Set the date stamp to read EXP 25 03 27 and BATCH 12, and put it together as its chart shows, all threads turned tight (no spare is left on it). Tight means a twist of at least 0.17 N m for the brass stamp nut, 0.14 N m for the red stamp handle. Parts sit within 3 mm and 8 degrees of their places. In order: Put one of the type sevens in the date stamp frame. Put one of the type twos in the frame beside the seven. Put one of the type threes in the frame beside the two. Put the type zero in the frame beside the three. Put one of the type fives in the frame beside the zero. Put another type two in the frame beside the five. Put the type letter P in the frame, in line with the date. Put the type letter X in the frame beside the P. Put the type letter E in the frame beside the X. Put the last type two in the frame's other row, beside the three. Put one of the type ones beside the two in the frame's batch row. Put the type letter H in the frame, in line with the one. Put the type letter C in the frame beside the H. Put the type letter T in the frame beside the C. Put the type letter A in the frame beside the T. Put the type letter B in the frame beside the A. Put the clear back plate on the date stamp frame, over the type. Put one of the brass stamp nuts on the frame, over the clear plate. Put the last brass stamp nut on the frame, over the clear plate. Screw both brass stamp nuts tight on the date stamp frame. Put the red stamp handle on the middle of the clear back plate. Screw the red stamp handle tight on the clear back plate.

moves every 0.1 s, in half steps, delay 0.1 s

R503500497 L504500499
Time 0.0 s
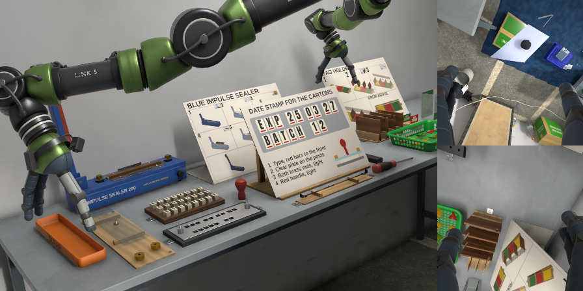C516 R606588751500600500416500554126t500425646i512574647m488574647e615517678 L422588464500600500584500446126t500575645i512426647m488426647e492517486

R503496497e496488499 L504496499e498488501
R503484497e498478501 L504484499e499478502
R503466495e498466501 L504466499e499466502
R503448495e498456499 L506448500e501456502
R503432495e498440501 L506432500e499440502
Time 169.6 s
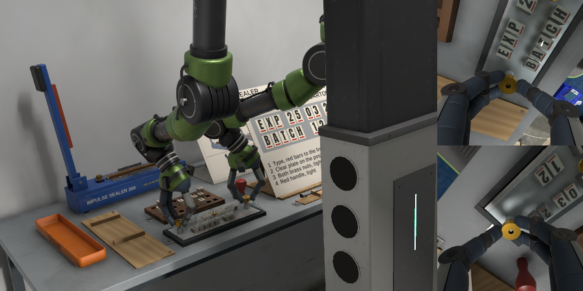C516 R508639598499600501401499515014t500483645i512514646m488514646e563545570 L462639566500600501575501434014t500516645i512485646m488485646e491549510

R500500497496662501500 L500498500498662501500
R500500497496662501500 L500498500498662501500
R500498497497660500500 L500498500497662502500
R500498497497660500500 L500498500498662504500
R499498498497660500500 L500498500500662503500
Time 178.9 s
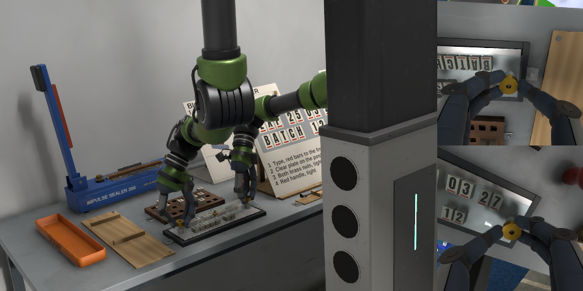C516 R508640598501600500552499585014t500484645i512514646m488515646e579549567 L462640566502600500410502456014t500516644i512485646m488485646e499551499

R500498500500658503500 L501498502502662503500
R500500500500648503500 L501498502502650503500
R500500500501632504500 L503498500502634503500
R500498500502616503500 L503498500505618503500
R499498498501586504500 L500498500505588503500
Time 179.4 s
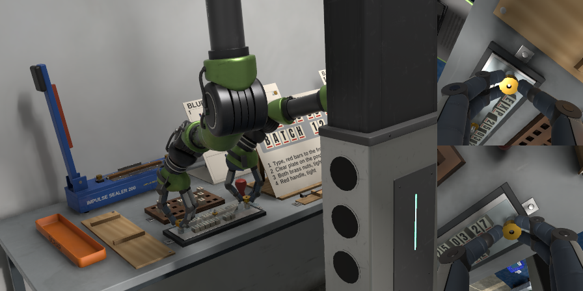C516 R508640598502600499600498505014t500484645i512514646m488515646e591551558 L462640566502600498413503550014t500517645i512486646m488486646e504550485

R499498498501552504500 L500498500
hold
hold
hold
hold
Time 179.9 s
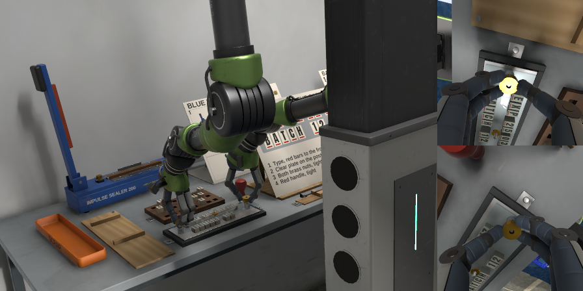C516 R508639598500600499597500475014t500484645i512514647m488515647e594551556 L462639566500600499432501573014t500516644i512485646m488486646e507550481

R499500498500498500500t500509496i500493497 L500498500501498502500t500490497i500506498
R499500498500494500500t500504499i500497499m500496499 L502498499501494502500t500496499i500503499m500503499
R500498497500488500500t500499500i500501500m500501500 L502498499500488500500t500501500i500499500m500499500
R502496499500478500500t500498500i500501500m500502500 L503496500500478500500t500502500i500498500m500498500
R503498498500452500500t500497500i500502500m500503500 L502496499500454500500t500503500i500497500m500497500
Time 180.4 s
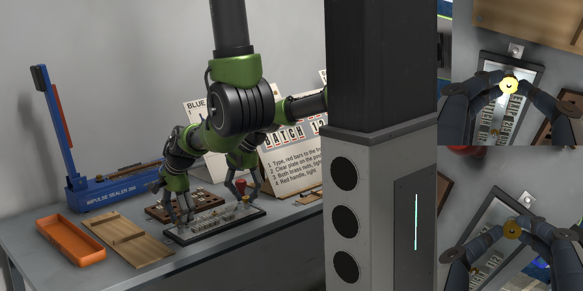C516 R507639598500600500598500479017t500483645i512516647m488517647e594551556 L462639566500600500430500571017t500518645i512484646m488484646e507550481

R503498498500424500500t500496500i500503500m500504500 L502498499500426500500t500503500i500497500m500496500
R502500499500398500500t500495500i500506499m500505499 L500500497500400500500i500497500
R500500497500374503500t500496500 L499500498501378502500
R499500498500358503500t500497500i500503500m500502500 L498500501500362503500t500501499
R498500497500348503500t500499500 L500500500500354503500m500499500
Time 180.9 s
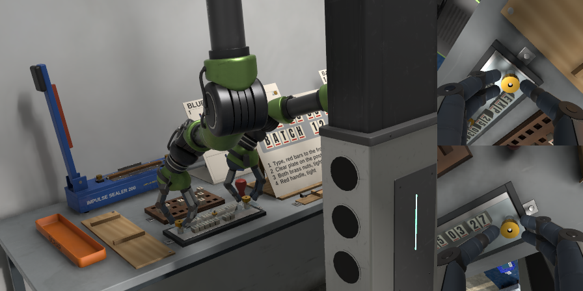C516 R508639598501600500594499534028t500477645i512522646m488522646e590551558 L462639565501600500403501524024t500521645i512480646m488480646e504550485

R499500498498344501500 L500500500500350503500t500501500i500499500m500498500
R500500497498342501500 L500500497498348501500
R503500498497342500500 L500500497498348501500t500501501i500498500
R503500498497342500500 L502500496497346500500m500499500
R503500498499342498500 L502500496497348500500
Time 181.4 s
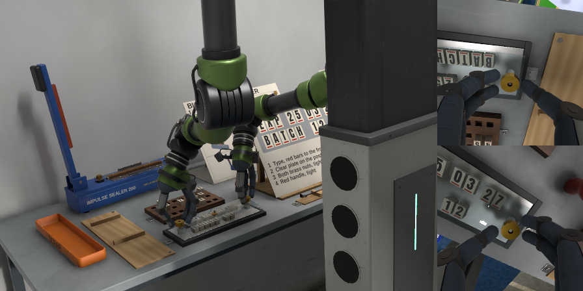C516 R508639598499600501521499598029t500476645i512523647m488523647e578549567 L462639566500600501426501433028t500523645i512478646m488478646e499550499

R503500498500342497500 L503500498499348498500
R503500498500342497500 L503500498499348498500
R503500498500342497500 L503500498498348497500
R504500499500342497500 L503500498498348497500
R504500499502342496500 L503500498500348497500
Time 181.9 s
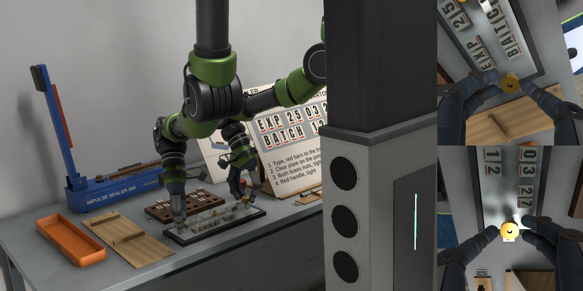C516 R508639598498600500427498568029t500476645i512523647m488523647e565546573 L462639566499600501516501401029t500523645i512477646m488478647e494549510

R504500499502342496500 L503500498500348497500
R503500500503342498500 L503500498500348497500
R503500500502342499500 L504500499499346498500
R503500500502342499500 L504500499499346498500
R503500500502342499500 L503500500499346498500
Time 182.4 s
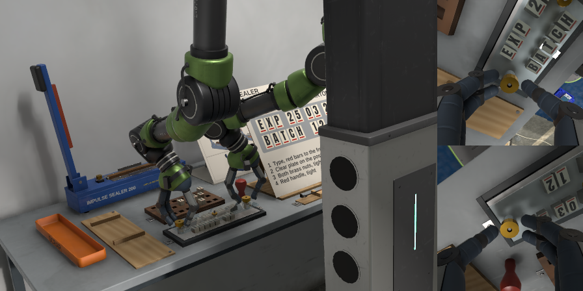C516 R508639598498600499404498472029t500476645i512523647m488523647e564546568 L462639566499600500592501460029t500523645i512477646m488478647e492549508

R503500500503342498500 L503500500502348499500
R503500500503342500500 L503500500502348499500
R502500499503342500500 L503500500503348500500
R502500499504342502500 L503500500503348500500
R502500499502342503500 L502500499503348500500
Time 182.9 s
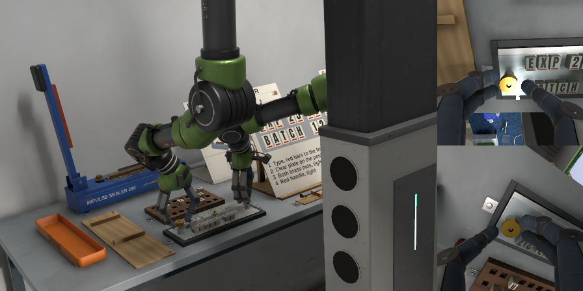C516 R508639598500600498475498403029t500476645i512523647m488523647e578550561 L462639566499600499583501555029t500523645i512477646m488478647e498551497

R502500499502348503500 L500500500503352500500
R500500500501362504500 L500500500503366500500
R500500500501374504500 L500500500502378503500
R498500501502400506500 L500500500502402503500
R497500502502434506500 L500500503504436502500
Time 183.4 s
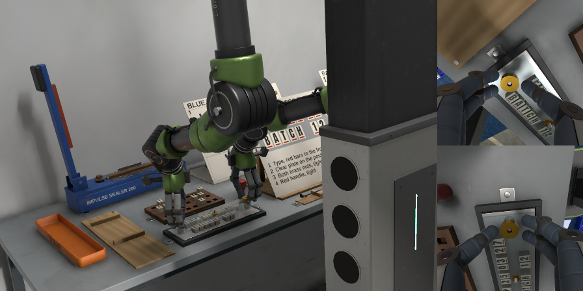C516 R508639598502600498563498423029t500476645i512523647m488523647e592551557 L462639566501600498507502600029t500523645i512477646m488478647e507550486

hold
L501500502
hold
hold
hold
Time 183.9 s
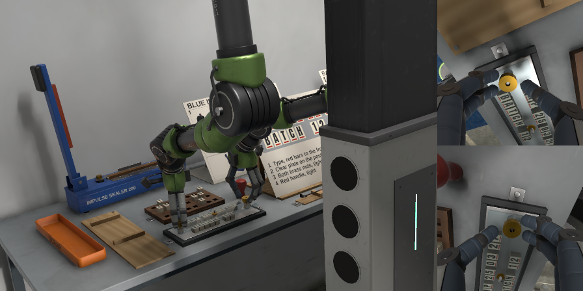C516 R507639598500600499578500438029t500476645i512523647m488523647e595551556 L462639566500600500487500599029t500523645i512477646m488478647e508550483

hold
R502504499t500504501i500495500m500495500 L500504497t500495500i500505500m500505500
R500506497502500499500 L500506497498500501500
Rt500504500i500495500m500495500 Lt500495500i500505500m500505500
R500504497502504499500t500506500i500495500m500495500 L502504499498504501500t500495500i500505500m500505500
R503502498500530500500t500506500i500495500m500495500 L503504498500528500500t500495500i500502500m500505500
R503502498500560500500t500501500i500499500m500499500 L503502498500556500500t500501500i500499500m500502500
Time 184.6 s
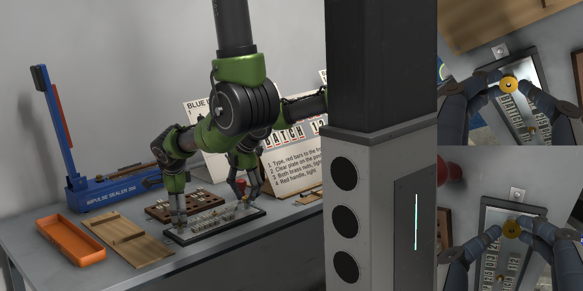C516 R507639598500600500578500437019t500481646i512518647m488517647e594551556 L462639566500600500487500599018t500518646i512482647m488483647e508550483

R503502500500590500500t500505497i500496498m500496498 L503502498500584500500t500495498i500504499m500503499
R503502500500614500500t500510495i500493497m500493497 L502502499500606500500t500489495i500508497m500505497
R501502502501630502500t500514494i500491496m500491496 L503500500502620499500t500486494i500511496m500509496
R500500500503640500500t500512495i500492497 L502500499502628499500i500509497
R500500500503644500500m500491497 L502500499502632499500i500508497
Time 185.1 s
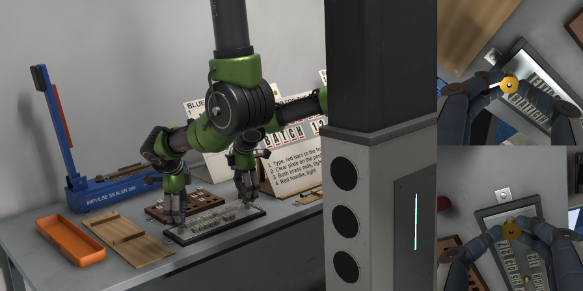C516 R508640598500600498534498406014t500484645i512515646m488515646e590551558 L462639566499600499537502593014t500517645i512485646m488486646e506550488

R500498500503644500500t500511496 L502498499500632497500
R500498500502644499500 L502498499500634497500
R500498500502644499500 L502498499499634498500
R500498500500644497500 L502498499499634498500
R500498497499644498500 L502498499499634498500
